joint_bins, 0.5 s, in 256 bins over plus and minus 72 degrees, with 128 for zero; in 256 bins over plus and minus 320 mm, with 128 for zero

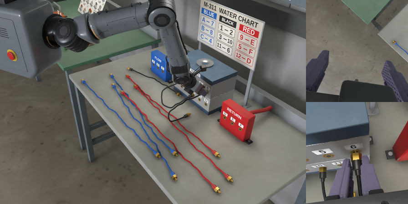R joints -40 119 -26 103 9 -25 -41, 434 -645 926, 60 -33 -72, -49 -87 -1, 18. L joints 143 -3 132 72 77 61 -144, 534 397 1315, 0 0 -100, 0 -100 0, 94. Torso joints 464. Base. Camera -763 -976 1771, 72 36 -59, 44 -90 -1

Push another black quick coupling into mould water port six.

126 127 133 125 127 128 127 1 128 128 129 127 128 128 129 255 128 128 128 128
